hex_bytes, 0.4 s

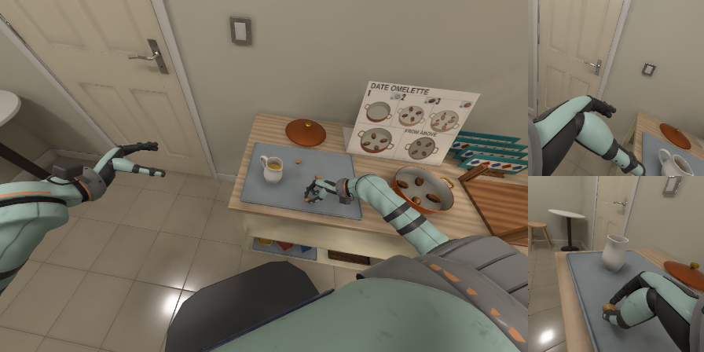R 183 563 306, -46 86 -24, -47 0 88, 3, tips 13 28 104, 13 52 105, 6 37 59. L -240 319 271, 79 45 42, 48 -3 -87, 81, tips 13 10 103, 18 -89 104, 3 -89 105. Base. Camera 606, 3 81 58, 100 -3 0

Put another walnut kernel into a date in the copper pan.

5616EE51E6AF80CA29FFF7FC8137FD8008008008007FF7F1800800800800800800000800800800800800800800800800800800800
